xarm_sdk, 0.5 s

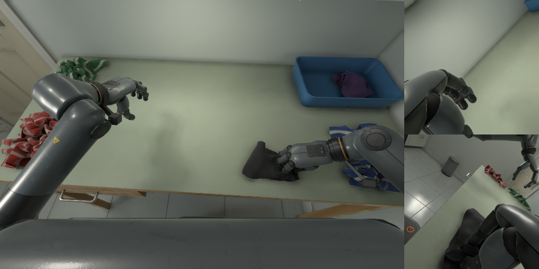R 305 -259 824, 3 16 -99, 7 98 16, 3, tips 17 30 122, 24 49 124, 6 51 125, -13 48 121. L 467 199 932, 15 -6 -99, -93 34 -17, 54, tips 17 -11 123, 27 -82 125, 6 -82 124, -16 -82 121. Base. Head 0 60. Camera 116 1 1371, 50 0 -87, 0 -100 0
right.set_servo_cartesian([305.0, -258.9, 824.0, 170.5, 0.8, 175.6])
right.set_gripper_position(26)
right.move_thumb(17.3, 30.2, 122.2)
right.move_index(23.6, 48.8, 124.2)
right.move_middle(5.6, 50.5, 124.6)
right.move_ring(-12.6, 47.9, 120.9)
left.set_servo_cartesian([466.9, 198.6, 931.9, -170.5, -0.3, -110.3])
left.set_gripper_position(482)
left.move_thumb(17.1, -11.0, 123.2)
left.move_index(26.8, -82.0, 124.6)
left.move_middle(5.6, -81.8, 124.5)
left.move_ring(-15.7, -81.9, 120.7)
base.move(0.0, 0.0, 0.0)
head.move(0.0, 60.2)

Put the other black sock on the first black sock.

right.set_servo_cartesian([306.5, -254.1, 838.6, 170.7, 0.6, 175.8])
right.set_gripper_position(0)
right.move_thumb(19.3, 55.3, 113.3)
right.move_index(22.6, 31.4, 115.6)
right.move_middle(5.6, 40.4, 119.8)
right.move_ring(-12.8, 48.3, 121.3)
left.set_servo_cartesian([467.5, 197.7, 931.7, -170.5, -0.2, -110.3])
left.set_gripper_position(480)
left.move_thumb(17.2, -10.9, 123.3)
left.move_index(26.4, -82.3, 124.5)
left.move_middle(5.6, -81.2, 124.4)
left.move_ring(-15.5, -82.0, 120.7)
base.move(0.0, -0.1, 0.0)
